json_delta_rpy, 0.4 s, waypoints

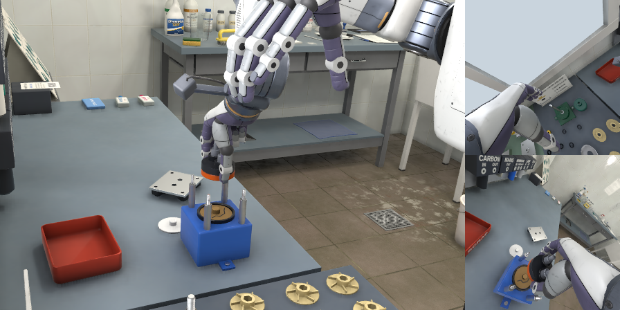R 514 -190 161, 0 -2 -100, -7 -100 2, 51, tips 15 13 124, 24 79 125, 6 79 125, -10 42 56, -22 42 51. L 573 116 391, 0 0 -100, -100 0 0, 96, tips 15 12 123, 21 -106 124, 4 -106 125, -13 -107 122, -28 -104 102. Base. Camera 819 528 505, -39 -84 -38, -92 39 6

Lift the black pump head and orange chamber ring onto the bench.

{"right": {"position": {"x": -13.7, "y": -150.5, "z": 3.8}, "rotation": {"roll": 0.1, "pitch": 0.0, "yaw": 9.8}, "grip": 0.38, "thumb": {"thumb_x": 1.0, "thumb_y": 16.1, "thumb_z": -2.1}, "index": {"index_x": -0.7, "index_y": -7.4, "index_z": -0.9}, "middle": {"middle_x": -0.3, "middle_y": -9.5, "middle_z": -2.0}, "ring": {"ring_x": -0.1, "ring_y": 0.2, "ring_z": -0.2}, "little": {"little_x": 0.4, "little_y": 0.1, "little_z": 0.6}}, "left": {"position": {"x": -0.4, "y": -0.4, "z": 0.1}}, "base": {"forward": 0.0, "left": -0.1, "turn_left": 0.0}}
